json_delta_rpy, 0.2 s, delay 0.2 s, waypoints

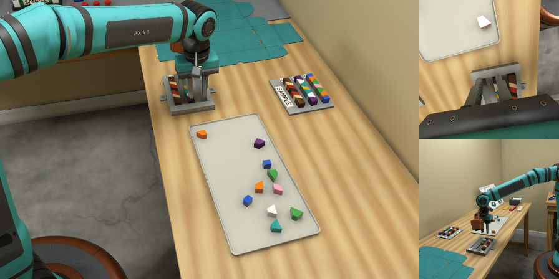R 684 114 70, 0 1 -100, -93 38 0, 29. Camera 215 -580 758, 41 55 -73, 80 -60 0

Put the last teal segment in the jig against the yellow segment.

{"arm": {"position": {"x": -29.3, "y": -136.0, "z": 4.5}, "rotation": {"roll": -0.2, "pitch": 0.0, "yaw": -1.3}}}
